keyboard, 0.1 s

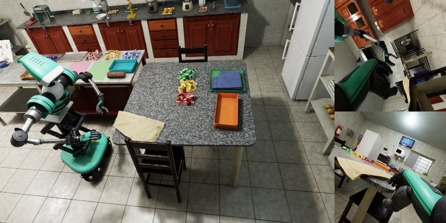R -745 1294 1170, 66 70 27, 73 -69 2, 48, tips 15 15 124, 21 79 126, 4 79 125, -13 79 122, -28 82 109. L -754 1306 1471, 72 20 -66, 65 15 75, 40, tips 15 -19 124, 21 -74 125, 4 -74 125, -13 -75 122, -27 -77 109. Base. Camera 2109, -9 68 73, 99 13 0

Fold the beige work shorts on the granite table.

R> d1 f4 w7 l1 z3 thumb 0 2 0 index 0 -2 -1 middle 1 -3 0 ring 1 -2 0 little 0 -3 0 L> d3 w1 k3 q1 j2 thumb 1 -2 0 middle -1 2 0 little -1 1 0
